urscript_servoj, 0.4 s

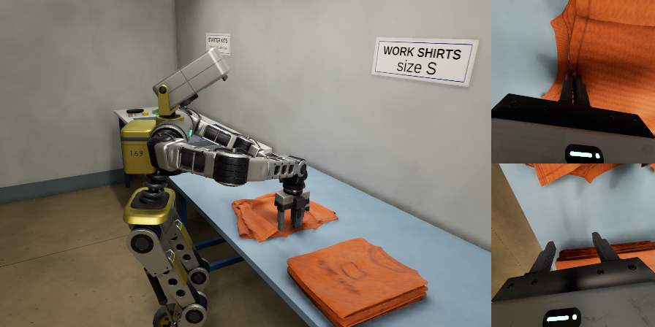R joints 98 49 -109 97 -86 77 -71, 463 -241 119, -1 0 -100, 88 47 -1, 70. L joints 67 -9 -77 43 64 -82 78, 519 -59 16, 2 -4 -100, -46 89 -4, 4. Torso joints 418. Base. Camera 242 -1301 724, 6 94 -34, 100 -5 2
servoj([1.7097, 0.8513, -1.9021, 1.6996, -1.5033, 1.3399, -1.2404]) # right
rq_move(93) # right
servoj([1.1735, -0.1505, -1.3501, 0.7535, 1.1097, -1.4264, 1.3632]) # left
rq_move(246) # left
set_torso([0.418])
set_base([0.000, 0.000, 0.0000])

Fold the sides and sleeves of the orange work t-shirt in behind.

servoj([1.1767, -0.1381, -1.3464, 0.7798, 1.1104, -1.4383, 1.3737]) # left
rq_move(253) # left
set_base([0.000, 0.000, 0.0001])
